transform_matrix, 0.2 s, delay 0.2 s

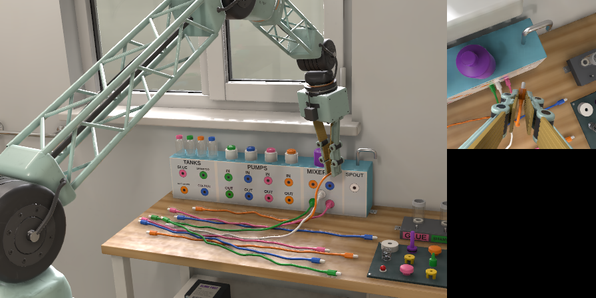R 1068 -249 178, 15 -9 -98, -51 -86 0, 13. Camera -576 -621 761, 88 38 -29, 38 -92 -6
matrix: 0.848 -0.508 0.151 1.068 -0.500 -0.861 -0.092 -0.249 0.176 0.002 -0.984 0.178; gripper: 0.013

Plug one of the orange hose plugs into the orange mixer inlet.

matrix: 0.957 -0.235 0.173 1.065 -0.231 -0.972 -0.038 -0.209 0.177 -0.004 -0.984 0.162; gripper: 0.000
